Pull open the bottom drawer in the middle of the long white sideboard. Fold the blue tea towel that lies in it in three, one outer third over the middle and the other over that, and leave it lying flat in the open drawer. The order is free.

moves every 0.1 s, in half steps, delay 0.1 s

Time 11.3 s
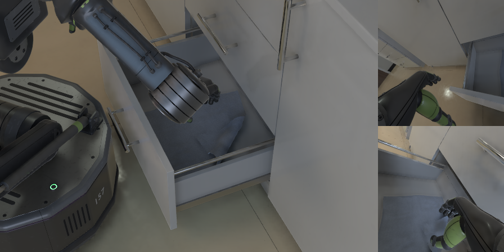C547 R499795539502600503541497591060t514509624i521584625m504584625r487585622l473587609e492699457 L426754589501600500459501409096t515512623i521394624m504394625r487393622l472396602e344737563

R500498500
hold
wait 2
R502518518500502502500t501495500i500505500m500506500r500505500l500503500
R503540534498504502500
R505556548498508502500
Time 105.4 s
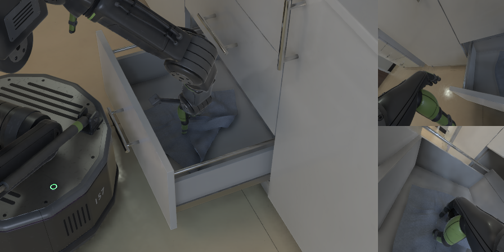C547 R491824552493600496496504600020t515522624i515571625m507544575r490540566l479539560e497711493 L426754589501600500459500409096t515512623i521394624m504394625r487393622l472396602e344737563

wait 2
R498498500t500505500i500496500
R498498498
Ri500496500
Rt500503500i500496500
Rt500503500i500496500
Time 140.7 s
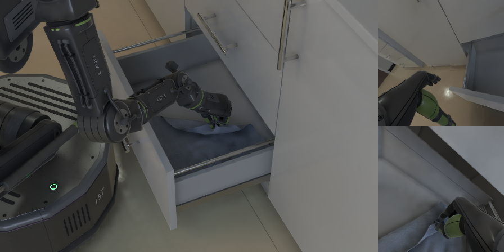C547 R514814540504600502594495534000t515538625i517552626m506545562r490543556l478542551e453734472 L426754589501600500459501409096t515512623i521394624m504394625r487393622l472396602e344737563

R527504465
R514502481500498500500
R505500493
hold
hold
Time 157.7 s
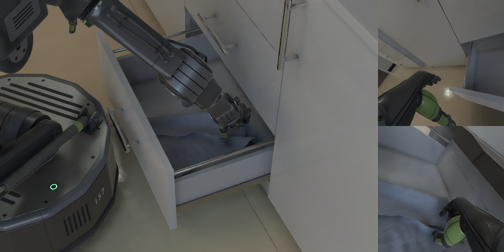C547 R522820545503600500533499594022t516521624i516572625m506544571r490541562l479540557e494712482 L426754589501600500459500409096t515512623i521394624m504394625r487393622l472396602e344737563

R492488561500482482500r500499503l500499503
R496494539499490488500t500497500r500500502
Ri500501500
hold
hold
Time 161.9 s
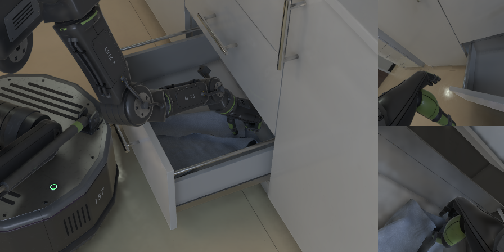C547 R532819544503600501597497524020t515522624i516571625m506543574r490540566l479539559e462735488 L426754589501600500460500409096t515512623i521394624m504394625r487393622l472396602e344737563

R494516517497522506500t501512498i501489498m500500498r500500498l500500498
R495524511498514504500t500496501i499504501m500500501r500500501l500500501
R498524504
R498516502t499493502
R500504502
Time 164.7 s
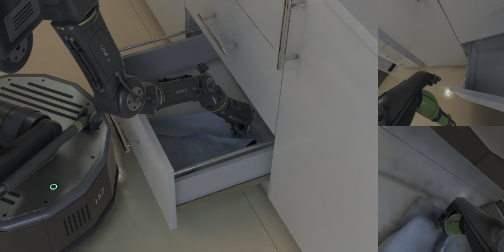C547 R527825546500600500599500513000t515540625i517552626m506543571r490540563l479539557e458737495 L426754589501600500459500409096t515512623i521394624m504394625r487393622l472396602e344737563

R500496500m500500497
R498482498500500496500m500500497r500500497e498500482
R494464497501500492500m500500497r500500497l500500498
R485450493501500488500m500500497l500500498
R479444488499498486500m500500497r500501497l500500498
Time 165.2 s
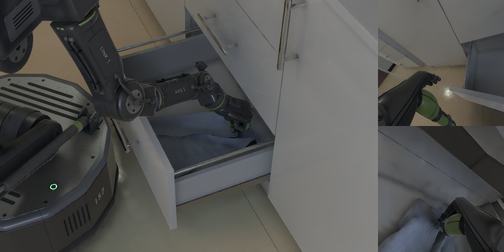C547 R526818545505600500599495513000t515540625i516552626m506544566r490540559l479540553e455737489 L426754589501600500459500409096t515512623i521394624m504394625r487393622l472396602e344737563

R476440484496494482500m500500497l500501498
R474438482496492480500m500501498
R476438480498488478500m500501498r500501499
R484444481500484478500m500501499l500501499
R504474502500484484500r499502499
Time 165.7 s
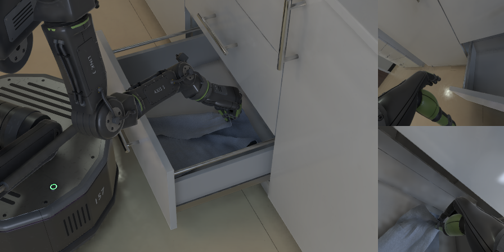C547 R521802540523597500595478523000t515540625i516552626m506545563r490541557l478541551e446736475 L426754589501600500459500409096t515512623i521394624m504394625r487393622l472396602e344737563

R523508526503486494500
R534532539504488500500
R536540539504490504500
R534540539503492508500
R532538537501492510500
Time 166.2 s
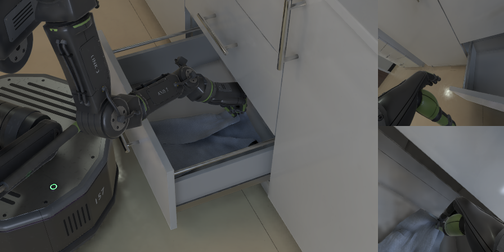C547 R528808548523597505592476531000t515540625i517552626m506545563r490543556l478542551e454737483 L426754589501600500460500409096t515512623i521394624m504394625r487393622l472396602e344737563

R525536534501492510500
R523528528501494508500
R512514517
R505502506498498502500
hold
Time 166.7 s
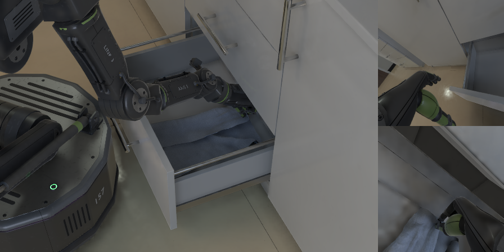C547 R533816555516598506592482536000t515540625i517552626m506545563r490543556l478542551e461736491 L426754589501600500459500409096t515512623i521394624m504394625r487393622l472396602e344737563

R500498500500500500500
hold
hold
R500498500
R497498508500498500500
R488498525500494498500e505498510
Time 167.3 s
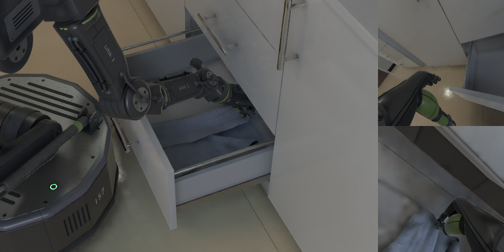C547 R533816555516599507592483536000t515540625i517552626m506545563r490543556l478542551e462735492 L426754589501600500459500409096t515512623i521394624m504394625r487393622l472396602e344737563

R482500542498488498500e506498518
R480504546496486500500
R480510544498486502500
R487516535498488504500
R496522520499492506500
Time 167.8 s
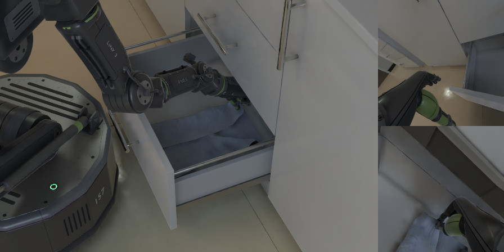C547 R529818565515599507587484546000t514540625i517552626m506545563r490543556l478542551e463735498 L426755589501600500460500409096t515512623i521394624m504394625r487393622l472396602e344737563

R506524499501494510500
R509520487501498510500
R507508489
hold
hold
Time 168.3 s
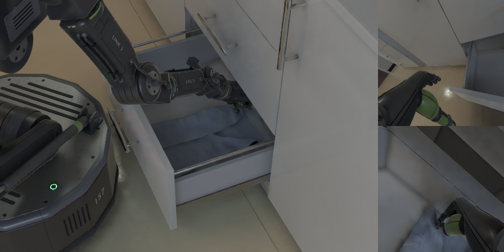C547 R530823565509599507587489549000t514540625i517552626m506545563r490543556l478542551e467734500 L426754589501600500459500409096t515512623i521394624m504394625r487393622l472396602e344737563

hold
Rt502515493i503486494m500500502r500500501l500499501
Rt501499498i500502499m500499506r500499504l501498503
Rt500486499i498516500m500498508r500498508l501498507
Rt500483500i497519500m500500506r500499505l501498507
Rt500483500i497518499m500500503
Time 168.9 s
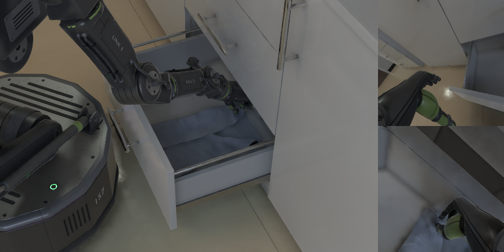C547 R530823565509599507587489549013t515528624i516567626m506544571r490541563l479539558e467734500 L426754589501600500459500409096t515512623i521394624m504394625r487393622l472396602e344737563

Rt500492500i499508500m500500502r500500502
Rt500498500i500501500m500500502l500500502
Rm500500502r500500502l500500501
Rm500500502r500500502
hold
Rr500499501
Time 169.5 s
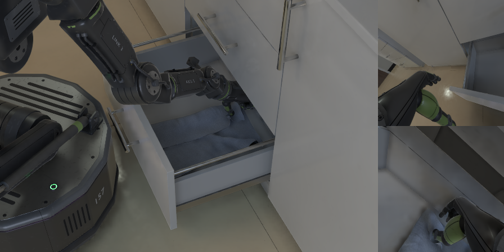C547 R530823565509599507587489549019t515523624i515570625m507543574r490540566l478539560e467734500 L426754589501600500459500409096t515512623i521394624m504394625r487393622l472396602e344737563

hold
R503496486
R505492465502502498500
R503486451502504498500
R501480450500502498500
R492466444498496496500
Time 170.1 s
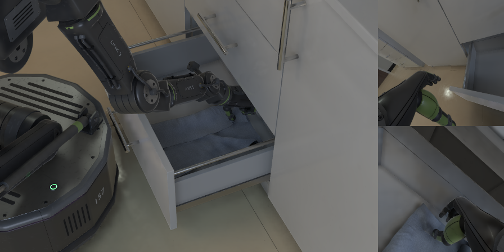C547 R530820556510599508587488547019t515523624i515570625m507543574r490540566l478539560e466734490 L426754589501600500459500409096t515512623i521394624m504394625r487393622l472396602e344737563

R480454436496490496500
R467448431496480496500e513462386
R459448430496472500500
R453452428496466502500
R449456431498464504500
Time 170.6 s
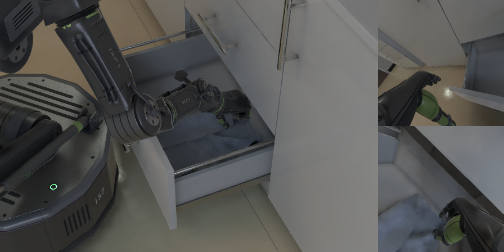C547 R520806536510599506574488566019t515523624i515570625m507543574r490540566l478539560e470722461 L426754589501600500459500409096t515512623i521394624m504394625r487393622l472396602e344737563

R454462440499466506500
R463470453499472506500
R477482472498482504500
R491492489
hold
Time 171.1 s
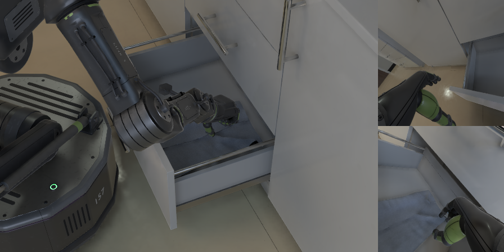C547 R513800527505600507562491578019t515523624i515570625m507543574r490540566l478539560e476708449 L426754589501600500460500409096t515512623i521394624m504394625r487393622l472396602e344737563

hold
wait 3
R502500500
hold
hold
R502516504498512500500t500496500i500504500
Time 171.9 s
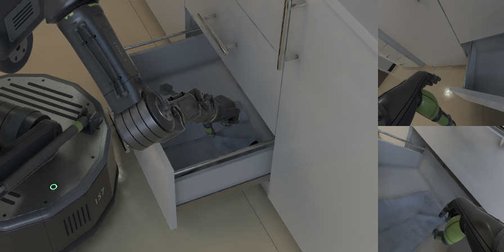C547 R514801527505600507562491578019t515523624i515570625m507543574r490540566l478539560e476708449 L426754589501600500459501409096t515512623i521394624m504394625r487393622l472396602e344737563

R507536505496524502500t500491500i500509500
R507548507495530507500
R509552507495532507500
R509554507494534505500e464554546
R507554507494534505500
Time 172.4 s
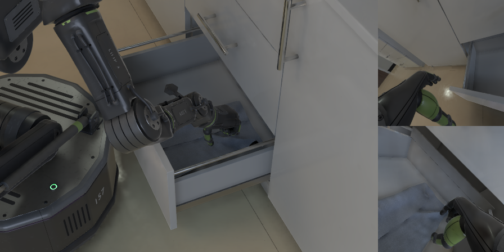C547 R516815529501600501582498557032t515515624i515579625m506543574r490540566l478539560e468722458 L426754589501600500460500409096t515512623i521394624m504394625r487393622l472396602e344737563

R505548508496528504500
R505542506496520502500
R502534502498510500500
R500528500
R500516500500500500500
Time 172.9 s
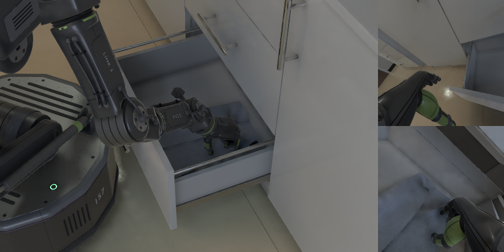C547 R516825529500600500589501546032t515514624i515579625m506543574r490540566l478539560e462730468 L426754589501600500460501409096t515512623i521394624m504394625r487393622l472396602e344737563

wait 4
Ri499500500
R500502500
hold
hold
hold
R498502496498502500500
R493502487498506500500i500501500
R488502479500508500500t500501500
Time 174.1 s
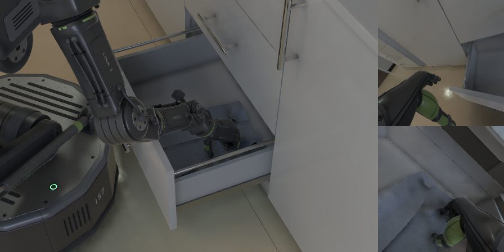C547 R515825528499600499590501544032t515514624i514580625m506543574r490540566l478539560e461730468 L426754589501600500459500409096t515512623i521394624m504394625r487393622l472396602e344737563

R485504475500510502500
R488504479498508502500i501499500
Rt500499500
R495504494498502500500
hold
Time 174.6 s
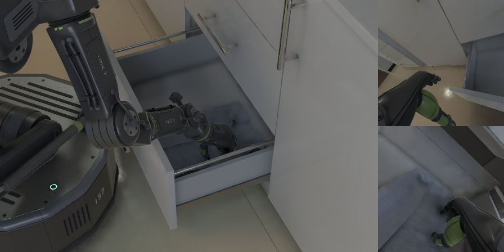C547 R514825525499600500592501540032t515515624i515581625m506543574r490540566l478539560e457730466 L426754589501600500459501409096t515512623i521394624m504394625r487393622l472396602e344737563

Ri500498500
R500496496t500504500i500495500
R506476497500500500500
R524462502502500496500t500504500i500495500
R557470508501500492500t500503500i500496500
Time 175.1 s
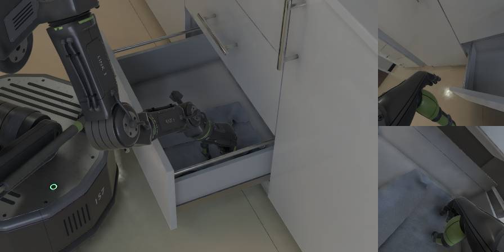C547 R517820525501600500592499539026t515519624i515575625m506543574r490540566l478539560e459729464 L426754589501600500459501409096t515512623i521394624m504394625r487393622l472396602e344737563

R584486512499500490500t501517497i502483497m500500498r500500498l501501498
R596494517501500490500t500502500i500497500m499500500r500501500l501500500
R590494515501500490500t499498500i499502500m500500501r500500501
R576494513499500490500t499492501l500500501
R555496509499500492500
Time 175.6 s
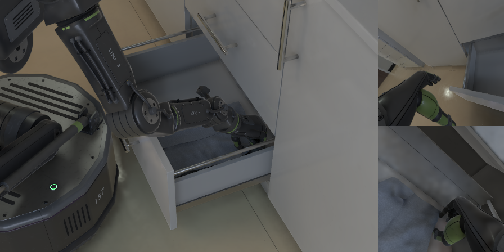C547 R540819529510600500591491539022t515521624i515572625m506543574r490540566l479539560e470728474 L426754589501600500460501409096t515512623i521394624m504394625r487393622l472396602e344737563

R526498503
hold
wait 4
R498498500
hold
hold
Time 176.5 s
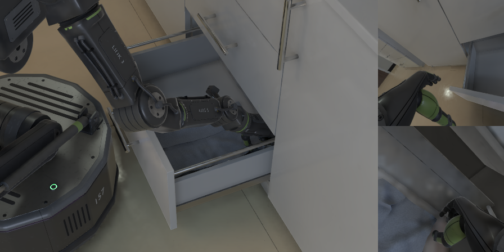C547 R542819529511599500591490539023t515520624i515573625m507543574r490540566l479539560e471728476 L426754589501600500460500409096t515512623i521394624m504394625r487393622l472396602e344737563

R496504502501508506500
R494510505501518512500
R495514507499524514500
R495516507499524514500
R494520505499516510500
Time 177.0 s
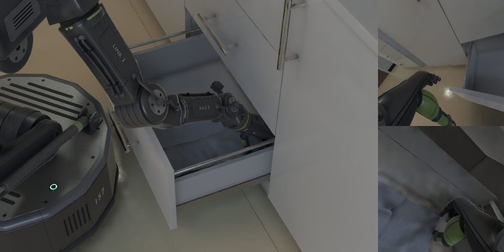C547 R540822529501600500597499525023t515520624i515573625m507543574r490540566l479539560e471730481 L426754589501600500460500409096t515512623i521394624m504394625r487393622l472396602e344737563

R498522502
R500514502500502502500
hold
hold
hold
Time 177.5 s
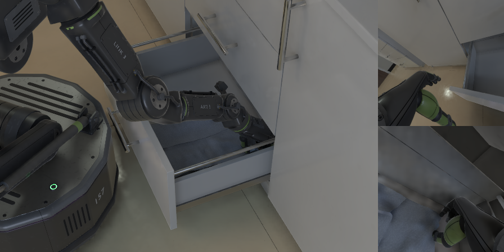C547 R540825530499600500598501521023t514520625i515572626m507543574r490540566l479539560e472730485 L426754589501600500460501409096t515512623i521394624m504394625r487393622l472396602e344737563

R498502498
Rt501501501i500501501
R498504498
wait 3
Rt501507500i500494500
R494504499
R492504497498500502500i500493500
R490504497t500507499i500493499
R490504497t500506499i501492499
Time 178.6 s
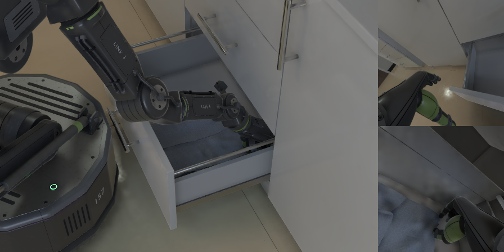C547 R540825530498600500598502521014t515527625i515568626m507543574r490540566l479539560e472730485 L426754589501600500460501409096t515512623i521394624m504394625r487393622l472396602e344737563

R490504497t500505500
R490504497t500504500i501494500
R490502497t500503500
R490504497t500504500i501495500
R490504497t500504500i501494500
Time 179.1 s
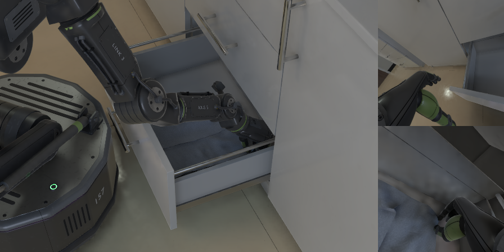C547 R538825529498600500598502521004t515533624i516561626m507543574r490540566l479539560e470731483 L426754589501600500459501409096t515512623i521394624m504394625r487393622l472396602e344737563

R490504497t500504500i501494500
R490504497t500505500i501493500
R492506497t500505500i501492499
R492506497i501491498
Rt500505500i501491498
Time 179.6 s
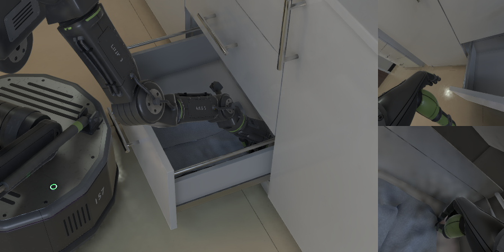C547 R537825529498600500598502521000t516540625i517552626m507543574r490540566l479539560e469731482 L426754589501600500459501409096t515512623i521394624m504394625r487393622l472396602e344737563

Rt500505500
Rt499505500
Rt500506500
Rt500506498i501493498m500500499r500500499
R498502496t501515495i502485494m500500497r500500497l500500498
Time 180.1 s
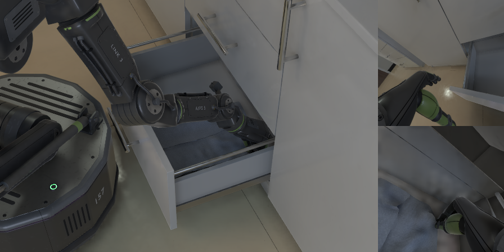C547 R536825529498600500598502521000t515542626i517552626m507543574r490540566l479539559e469731482 L426754589501600500460501409096t515512623i521394624m504394625r487393622l472396602e344737563

R496488496t502522491i504478490l501500497
R494472497500500498500t502523491i504477490m500500497r500500497
R487462495501504494500m500500497r500500497l501501497
R481464494503506490500m500500497r500500497
R486476497501504492500m500500497r500500497l500500498
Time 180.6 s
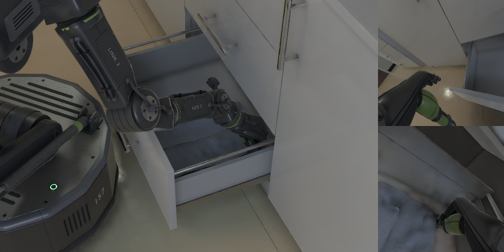C547 R533818528502600501598497519000t513542625i518550625m507543569r490540561l479540555e465731475 L426754589501600500459501409096t515512623i521394624m504394625r487393622l472396602e344737563

Rm500500497r500500497l500500498
Rm500500497l500500498
R500500500t502501499i499500500m500500497r500501498l500501498
Ri499501500m500500501r500502501l500500501
Rt501501499m500500504r500501504l500499504
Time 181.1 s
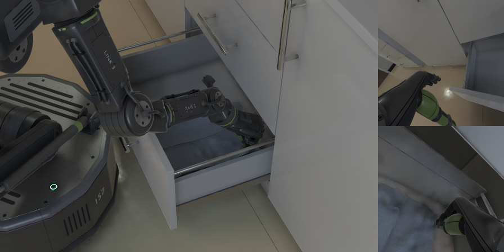C547 R533818528503600501598497518000t514540625i517552626m507543566r490541559l478540553e464731475 L426754589501600500460500409096t515512623i521394624m504394625r487393622l472396602e344737563

Rt501504498i501497499m500500506r500500505
Ri501499499l501500503
Rt501503499i500501500m500500503r500500503l501500502
Rm500500502r500500502l500500502
Rt501503499m500500502
Ri500502501r500500501l500500501
Rm500500501
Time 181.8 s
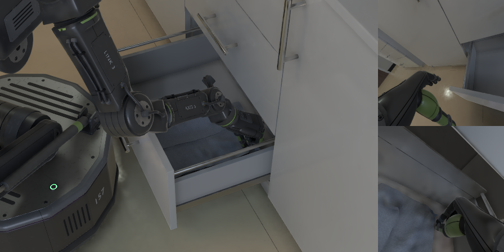C547 R533818528503600501598497519000t514539625i517550625m507543573r490541565l478539559e464731475 L426754589501600500459501409096t515512623i521394624m504394625r487393622l472396602e344737563

Ri500501500
Rt501507498i501496499m500500499r500500499l500500499
Rm500500498r500500498
Rt501500499i500504500m500500499r500500499
Rt500488500i498515501m500500501r500500501l501500501
Rt500481500i498521501m500500502
Rt500483500i497522500
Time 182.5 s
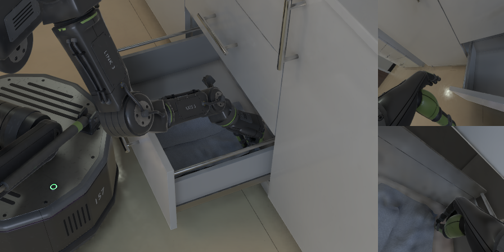C547 R533818528503600501598497519006t514531625i516561627m507543573r490541565l479539559e464731475 L426754589501600500459501409096t515512623i521394624m504394625r487393622l472396602e344737563

Ri499511499l500500501
hold
Rt501500500i500499499r500499501
hold
hold
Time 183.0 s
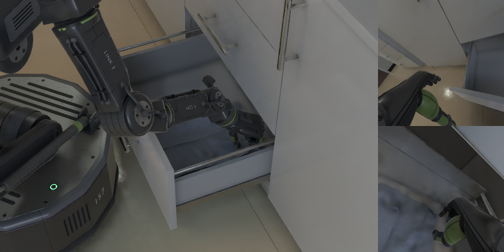C547 R533818528503600501598497519021t515522624i515572625m507543574r490540566l479539560e464731475 L426754589501600500459501409096t515512623i521394624m504394625r487393622l472396602e344737563

R500498502i500499500
R505498508500494502500
R510498515498486502500
R512498517498484502500
R510500517498484504500
R510504515498484504500
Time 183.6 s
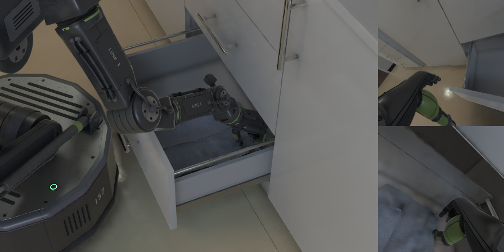C547 R536818532500600500595500530020t515522624i515571625m507543574r490540566l479539560e469729476 L426754589501600500459501409096t515512623i521394624m504394625r487393622l472396602e344737563

R509508513500488502500
R505518508500494502500
R502524504
R498528502500498500500
R498526502
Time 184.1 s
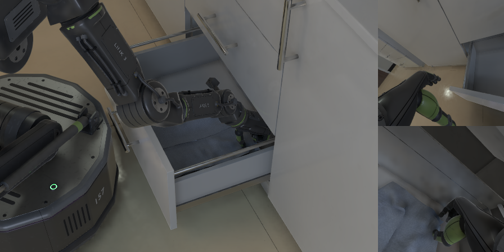C547 R537823533499600500594501535020t515522624i515571625m507543574r490540566l479539560e472729481 L426754589501600500459501409096t515512623i521394624m504394625r487393622l472396602e344737563

hold
R500502500
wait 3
R498502498t500505500i500495500
R494502499
R492502497
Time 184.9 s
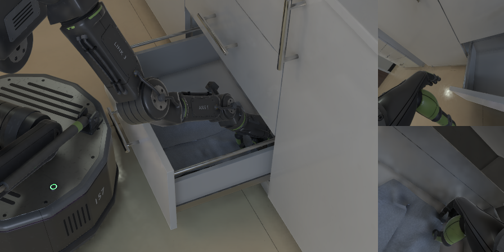C547 R536825533499600500594500535016t515525624i515568626m507543574r490540566l479539560e472730483 L426754589501600500460501409096t515512623i521394624m504394625r487393622l472396602e344737563

R492502497t500504500i500495500
R492504497t500504500i500495500
R492504497t500504500i500495500
R492502497t499504500i500494500
R492502497t499504500i500494500
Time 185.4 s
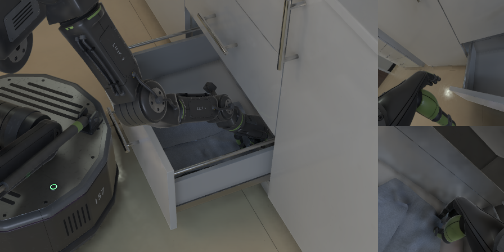C547 R535825533500600500594500535007t515531624i515562626m507543574r490540566l479539560e470730481 L426754589501600500459501409096t515512623i521394624m504394625r487393622l472396602e344737563

R492504497t500504500i501494500
R490504497t500504500i501494500
R490504497t500504500i501494500
R492504497t500505500i501493500
R494504499t500505500i501493499
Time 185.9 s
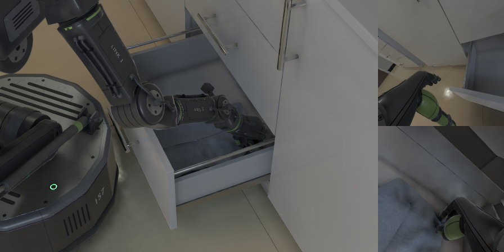C547 R534825532500600500594500535000t515536625i516555626m507543574r490540566l479539560e469730480 L426754589501600500459501409096t515512623i521394624m504394625r487393622l472396602e344737563

Rt500505500i501492498
Rt499506499i500496499
Rt500506498i501493498r500500499
Rt501513496i502485495m500500498r500500498l500500498
R498502498t502520492i504479491m500500497r500500497
Rt502521491i504477490m500500497r500500497l501500497
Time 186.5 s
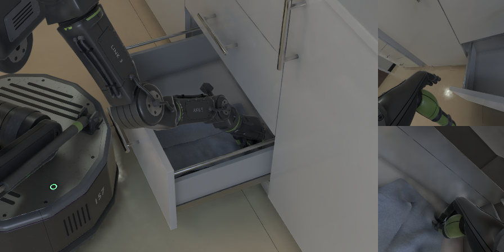C547 R533825532499600500594501535000t515538625i516553626m507543572r490540564l479539558e469730480 L426754589501600500459501409096t515512623i521394624m504394625r487393622l472396602e344737563

Rt502521492m500500497r500500497
Rm500500497r500500497l501501497
R496486498500502498500m500500497r500500497
R494468499498504498500m500500497r500500497l500500498
R485456493495510494500m500500497r500500497l500500498
R475452486493520491500m500500497l500500498
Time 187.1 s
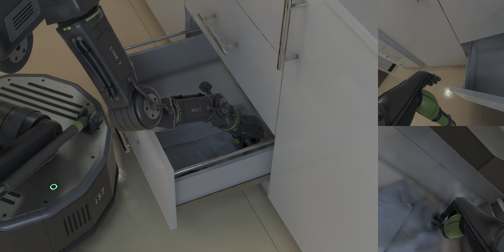C547 R532821532500600499594500533000t516538625i517553626m507543567r491540560l479540554e466730475 L426754589501600500459500409096t515512623i521394624m504394625r487393622l472396602e344737563

R466452481491526487500m500500497r499501498l500501498
R466452481488530485500l500501498
R462456480488530485500m500501498
R458460482488526485500r500501499l500501499
R453482495493510491500m500501499l500501499
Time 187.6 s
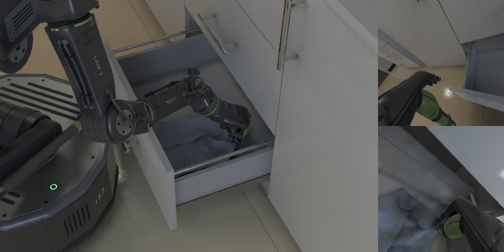C547 R522808526512599488599489508000t515538625i517553626m507544563r490541557l478541552e450735472 L426754589501600500460500409096t515512623i521394624m504394625r487393622l472396602e344737563

R451512513496492496500r500501499
R454534523498476502500r500501499
R462542526501470506500r500502499e507496491
R470540525503470506500e515494492
R474536523503474506500
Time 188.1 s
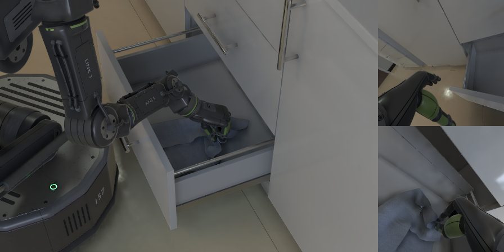C547 R512814530513599489597490524000t515538625i517553626m507545563r490542556l478542551e447735471 L426754589501600500459500409096t515512623i521394624m504394625r487393622l472396602e344737563

R483522514502484504500
hold
hold
hold
hold
R498488516494504499500
